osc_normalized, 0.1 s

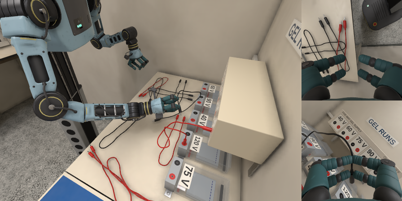R 563 -199 168, 98 10 19, -9 -62 78, 0, tips 19 -4 107, 19 6 107, -19 10 106, -19 -10 107. L 332 165 132, 22 -10 -97, -84 48 -24, 24, tips 19 20 109, 19 -20 109, -19 -20 109, -19 21 109. Base. Camera 466 -704 580, -6 78 -63, 100 6 -2

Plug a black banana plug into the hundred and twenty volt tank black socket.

[0.029, -0.061, 0.008, 0.183, -0.014, -0.111, 0.99, 0.000, 0.000, 0.000, 0.000, 0.000, 0.000, 0.000, 0.000, 0.000, 0.000, 0.000, 0.000, 0.000, 0.000, 0.000, 0.000, 0.000, 0.000, 0.57, 0.000, 0.000, 0.000, 0.000, 0.000, 0.000, 0.000, 0.000, 0.000, 0.000, 0.000, 0.000, 0.000, 0.000, 0.000]
